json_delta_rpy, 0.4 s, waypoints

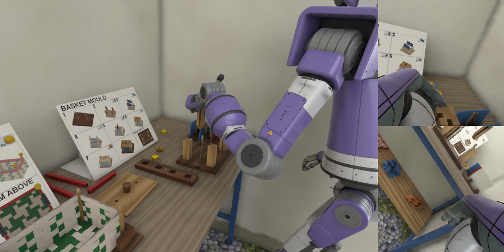R 96 -201 769, 31 -18 -93, 80 58 15, 96, tips 15 -12 123, 21 106 124, 4 106 125, -13 107 122. L 491 174 1024, 31 -70 -65, -91 -41 0, 24, tips 15 -25 124, 24 -65 126, 6 -65 126, -10 -43 56. Base. Camera -193 823 1303, 71 -61 -36, -64 -77 4

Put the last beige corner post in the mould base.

{"right": {"position": {"x": -0.1, "y": 0.1, "z": 0.0}, "thumb": {"thumb_x": -0.1, "thumb_y": 0.1, "thumb_z": 0.0}, "index": {"index_x": 0.0, "index_y": -0.1, "index_z": 0.0}, "ring": {"ring_x": 0.0, "ring_y": -0.1, "ring_z": 0.0}}, "left": {"position": {"x": 36.9, "y": -51.0, "z": -78.5}, "rotation": {"roll": 0.0, "pitch": -0.1, "yaw": 0.1}, "grip": 0.10, "thumb": {"thumb_x": 1.4, "thumb_y": -16.6, "thumb_z": -4.2}, "index": {"index_x": -1.1, "index_y": 8.6, "index_z": -2.3}, "middle": {"middle_x": -0.3, "middle_y": 8.7, "middle_z": -3.2}, "ring": {"ring_x": 0.0, "ring_y": 0.0, "ring_z": -0.1}}, "base": {"forward": -0.1, "left": 0.2, "turn_left": 0.0}}
